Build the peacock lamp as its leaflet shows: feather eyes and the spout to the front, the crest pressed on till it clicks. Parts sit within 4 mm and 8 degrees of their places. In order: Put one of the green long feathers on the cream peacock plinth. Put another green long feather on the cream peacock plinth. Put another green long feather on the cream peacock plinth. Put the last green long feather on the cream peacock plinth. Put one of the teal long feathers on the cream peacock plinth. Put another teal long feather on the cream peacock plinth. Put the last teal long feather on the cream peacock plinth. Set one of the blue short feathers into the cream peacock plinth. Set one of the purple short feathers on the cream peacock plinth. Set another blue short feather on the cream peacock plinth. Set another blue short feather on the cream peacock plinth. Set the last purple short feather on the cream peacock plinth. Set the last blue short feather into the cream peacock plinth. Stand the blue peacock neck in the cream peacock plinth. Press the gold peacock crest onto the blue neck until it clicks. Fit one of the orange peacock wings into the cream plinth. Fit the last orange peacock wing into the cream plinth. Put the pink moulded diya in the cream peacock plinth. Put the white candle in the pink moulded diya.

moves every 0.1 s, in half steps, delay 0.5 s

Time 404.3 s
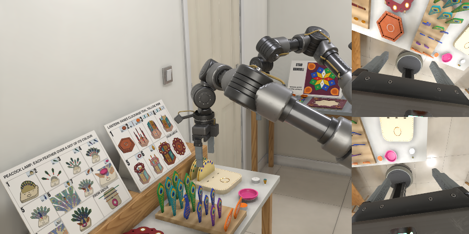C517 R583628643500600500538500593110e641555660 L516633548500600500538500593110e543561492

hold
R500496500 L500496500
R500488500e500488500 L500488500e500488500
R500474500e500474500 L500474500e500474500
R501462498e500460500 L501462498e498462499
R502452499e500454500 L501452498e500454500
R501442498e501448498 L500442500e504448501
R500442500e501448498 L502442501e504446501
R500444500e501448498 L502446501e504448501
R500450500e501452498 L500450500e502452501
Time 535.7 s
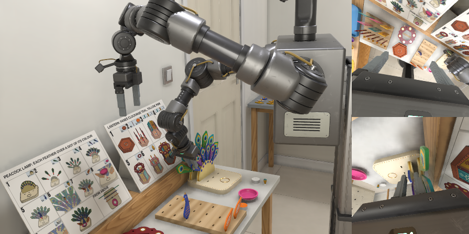C517 R508682643529587540419500559020e519577639 L457587550500600500527500596110e490515498

R482452463495498503500
R475448428487496509500
R479466400478496512500
R482482382473496515500e495474494
R484490377470496516500
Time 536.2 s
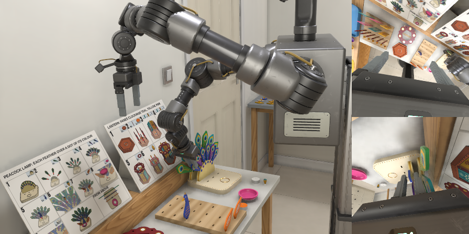C517 R508681642530586541419500559020e519577639 L457588550500600500527500596110e490515498

R485498375472496517500
R485500373472496517500
R486502371472494519500
R486500371472494519500e493510475
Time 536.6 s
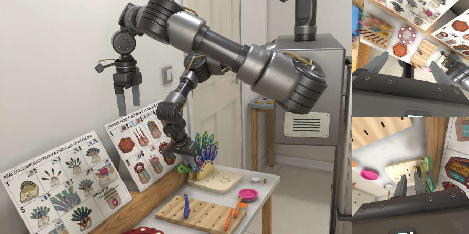C517 R503673625522593530418501557020e518570639 L457587550500600500527500596110e490515498

R489500376472494519500
R488498384474496517500
R492500408477496514500
R493500433484498512500
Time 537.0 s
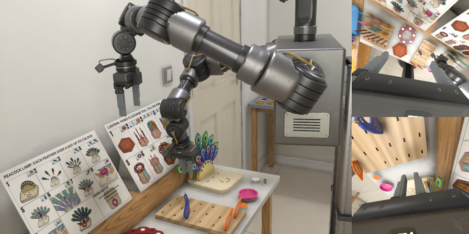C517 R500673600510599513416501554020e516570635 L457587550500600500527500596110e490515498

R498500466490498507500
hold
hold
hold
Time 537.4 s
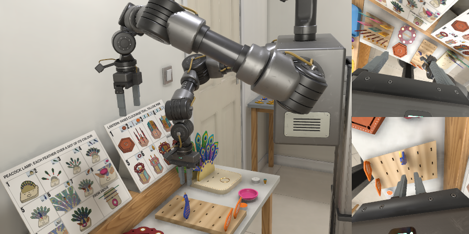C517 R498673578499600496414501551020e515573631 L457587550500600500527500596110e490515498

hold
hold
hold
hold
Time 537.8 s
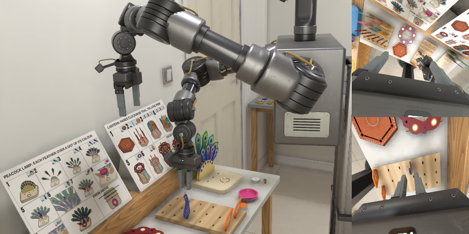C517 R498673573495600492413500550020e516574631 L457587550500600500527500596110e490515498

R498524499
R497548497
R499558496
R497546495e501526484
R499526498e500512492
R501510498
hold
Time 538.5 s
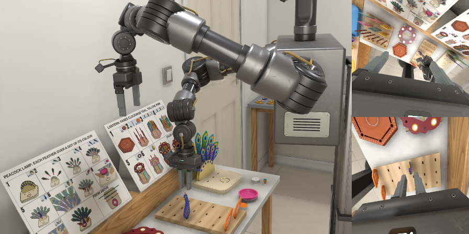C517 R497676574496600492413500550020e516578630 L457587550500600500527500596110e490515498

R502500501500500500480
hold
hold
hold
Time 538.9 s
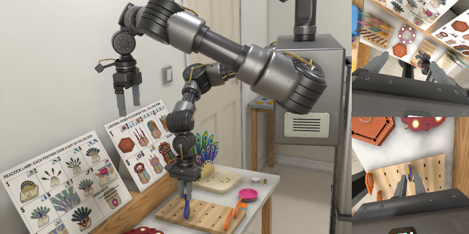C517 R497683573496600492413500550020e516581628 L457588550500600500527500596110e490515498

hold
hold
hold
hold
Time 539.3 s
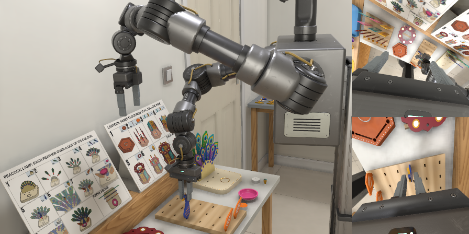C517 R497683573496600492413500550007e516582628 L457587550500600500527500596110e490515498

R500476500
R501454504
R510444522
R522454546500502500500
R534470575500504500500
R541480595500504500500e532476591
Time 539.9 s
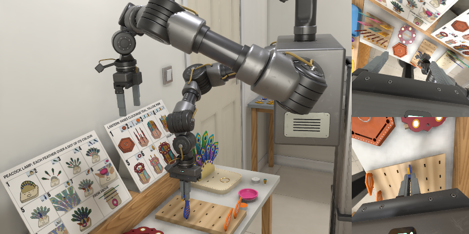C517 R497683573495600492413500550005e516581628 L457588550500600500527500596110e490515498

R546492607500504500500e543480602
R548498608500504500500e551486603
R548504606501504498500e557492598
R546504607501504498500
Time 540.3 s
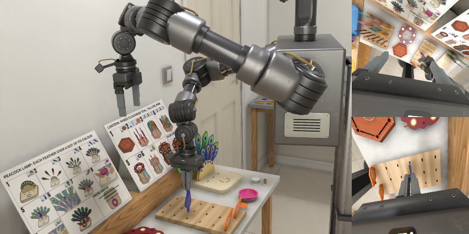C517 R502673583495600492414500551005e518574638 L457587550500600500527500596110e490515498

R546506607500504500500
R546508607500506500500
R548508608
R546506607500504500500e587488580
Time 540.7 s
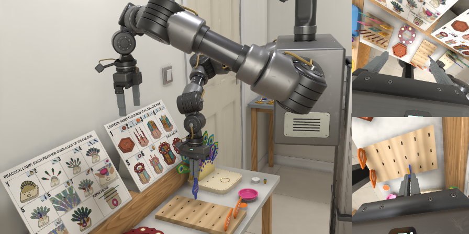C517 R511673604495600492416500554005e527572657 L457587550500600500527500596110e490515498

R546504607500504500500
R546502605500504500500
R545502601500504500500
R543504594
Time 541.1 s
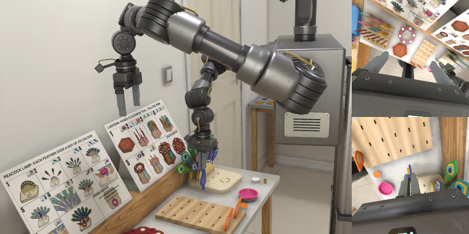C517 R518674622495600492417500556005e542571675 L457588550500600500527500596110e490515498

R534504577500502500500
R523502555e558508523
R510500528e532508512
R505500510
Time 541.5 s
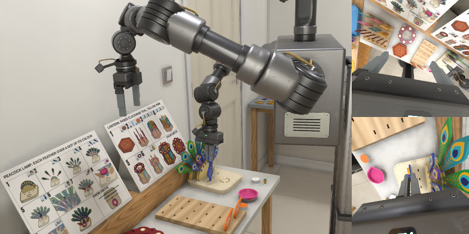C517 R528675645494599492419500558005e561569689 L457587550500600500527500596110e490515498

R500500500
hold
hold
hold
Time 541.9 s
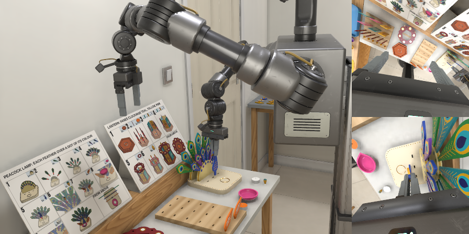C517 R533675655494599492419500559005e573570694 L457587550500600500527500596110e490515498

hold
hold
R490506505
R482512511
R482518511
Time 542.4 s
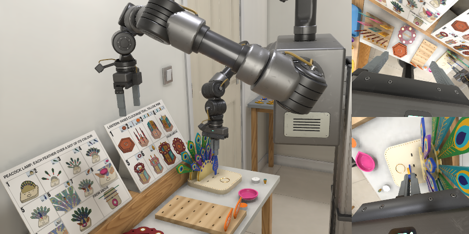C517 R533675655494600492419500559005e573570694 L457588550500600500527500596110e490515498

R490520505499500502500
R498518501
R502514501
hold
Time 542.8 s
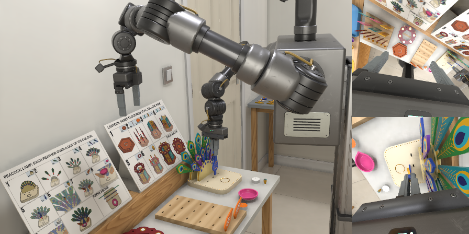C517 R531676656494599492419500559005e572570694 L457587550500600500527500596110e490515498

R500502500
hold
hold
hold
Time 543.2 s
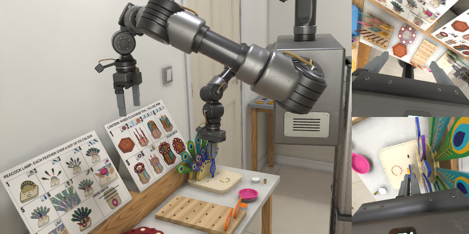C517 R530680656494599491419500559005e572572693 L457587550500600500527500596110e490515498

R500514500
R500524500500500500515
R500522500
R500510500
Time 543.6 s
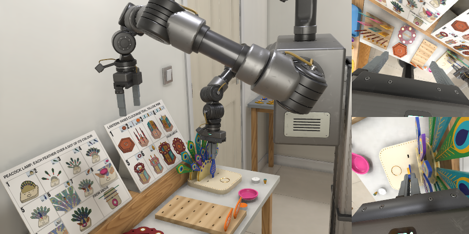C517 R530680656494599491419500559005e572573693 L457587550500600500527500596110e490515498

hold
hold
hold
hold
hold
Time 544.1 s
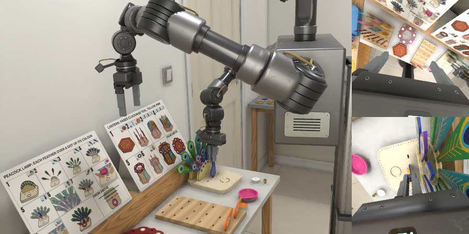C517 R530684657494599491419500559020e571575693 L457587550500600500527500596110e490515498

hold
hold
hold
R501468502
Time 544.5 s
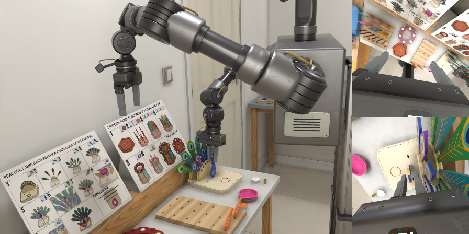C517 R530684656494599491419500559020e571575693 L457587550500600500527500596110e490515498

R507440504500502500500
R529432502501514498500
R556450495501526496500e544470519
R576478491502536494500e549486519
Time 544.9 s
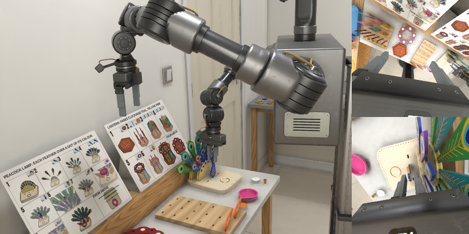C517 R530684656494599491419500559020e571575693 L457587550500600500527500596110e490515498

R583502489500540494500e546500514
R581522486500540494500
R575532485500540494506
R570538483502540494500
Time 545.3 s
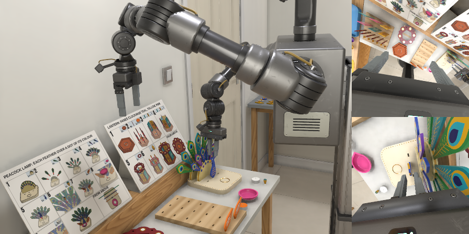C517 R535673657494600492424500565020e577569696 L457588550500600500527500596110e490515498

R567542484501540496500
R567544484501540496500
R565544484501540496500e530538498
R563544483503540497500
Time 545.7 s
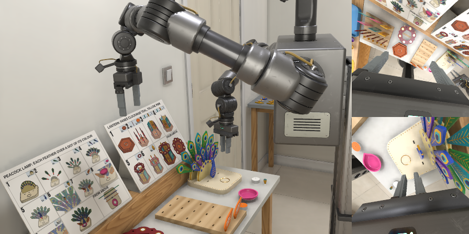C517 R549675655495600494442502581020e585571698 L457587550500600500527500596110e490515498

R563544483503540497500
R565544484503540497500
R568546482501540496500
R568544482501538498500
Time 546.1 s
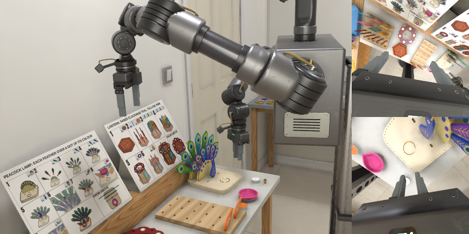C517 R562683652497600496466503594026e590577698 L457587550500600500527500596110e490515498

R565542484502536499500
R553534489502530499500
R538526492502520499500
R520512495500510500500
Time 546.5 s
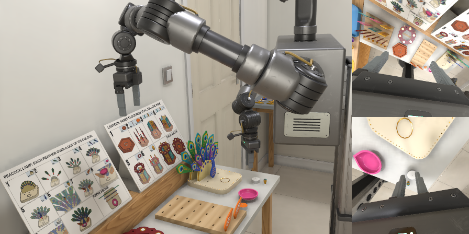C517 R574692648499600499492501600026e595584697 L457587550500600500527500596110e490515498

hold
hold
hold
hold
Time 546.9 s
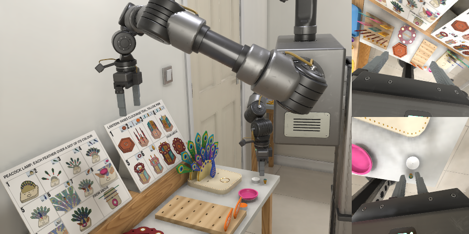C517 R586700645500600500516500599026e599590696 L457587550500600500527500596110e490515498

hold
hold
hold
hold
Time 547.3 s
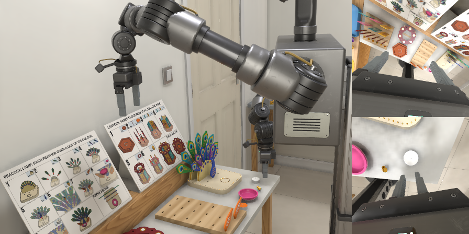C517 R587700645500600500518500598026e600590696 L457587550500600500527500596110e490515498

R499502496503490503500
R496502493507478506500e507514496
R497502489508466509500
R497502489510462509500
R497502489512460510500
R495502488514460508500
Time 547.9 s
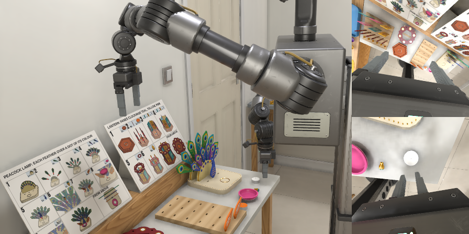C517 R587700645499600501516499599026e600590695 L457587550500600500527500596110e490515498

R495502488514460508500
R493502488514460508500
R495502488515460506500
R495502488515460506500
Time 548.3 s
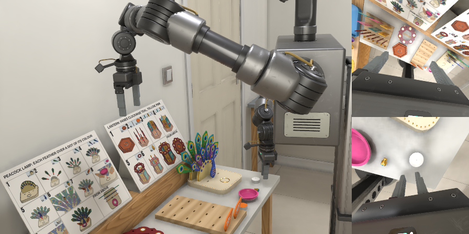C517 R586701643493600506492493599026e602593694 L457587550500600500527500596110e490515498

R495500488517460507500
R495500488517460507500
R495500490519460506500e534568462
R492502493519460506500e533576453
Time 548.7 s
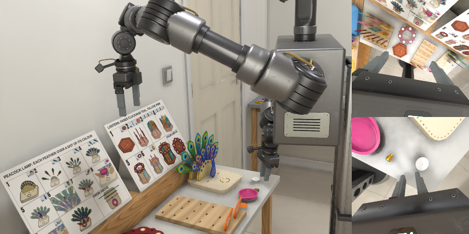C517 R585701641485598513466483593026e604598693 L457587550500600500527500596110e490515498

R493504494522460504500e542582443
R493504494522462504500e551578440
R495502490522462502500e571568435
R495502490524464503500e594556434
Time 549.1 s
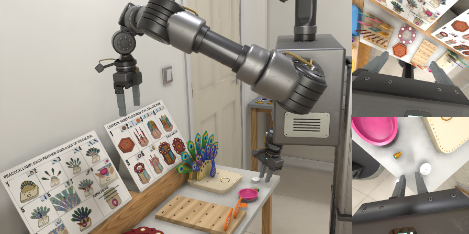C517 R585701638478596518444472578026e609607688 L457587550500600500527500596110e490515498

R494502492524464503500e606542429
R495502494526464503500e602534430
R495500494527464502500e584528435
R494500492527464502500e566524438
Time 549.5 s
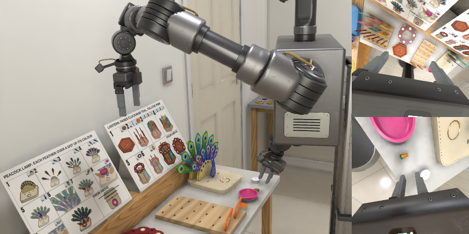C517 R583702636470592524425462554026e619621678 L457587550500600500527500596110e490515498

R492500491527464500500e557518440
R493500490527464500500e552516442
R495500488528466498500e552512442
R495500488528466498500e550510442
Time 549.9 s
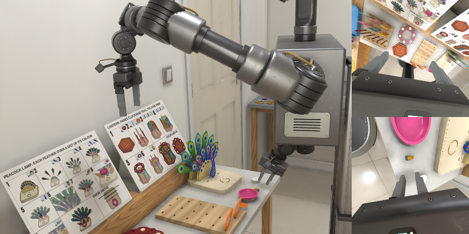C517 R583702634463588531415455527026e637628665 L457587550500600500527500596110e490515498

R495500488528466498500e546508443
R495500490530468498500e544506442
R495500488530468496500e543504440
R495500488531468494500e541502439
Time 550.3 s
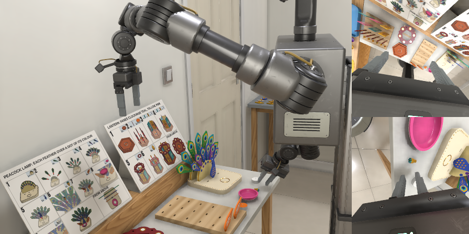C517 R582702633457583536412453502026e647631654 L457588550500600500527500596110e490515498

R497502489531470494500e536502440
R497502489531472494500e535500437
R495500488531472494500e528500441
R496500486531472493500
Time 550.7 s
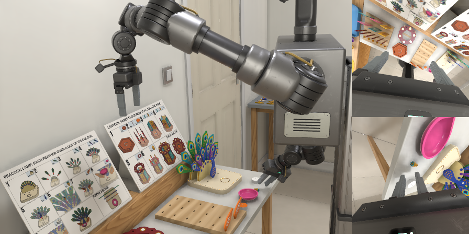C517 R581702630450576542414459470026e656632643 L457587550500600500527500596110e490515498

R496502486533472493500e506506466
R495502488533474493500e509506461
R495502488531476493500e507506460
R495502488529478492500
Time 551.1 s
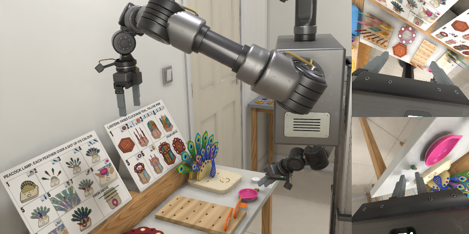C517 R580703628445570546419470449026e663632631 L457587550500600500527500596110e490515498

R497500491527480493500
R498500493520486495500
R499500496
R499500498502498499500
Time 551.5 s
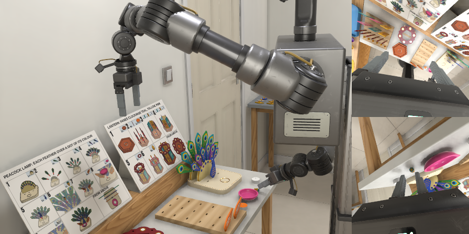C517 R579703626440562550429487431026e664633624 L457588550500600500527500596110e490515498

R500500500
R500500500
hold
hold
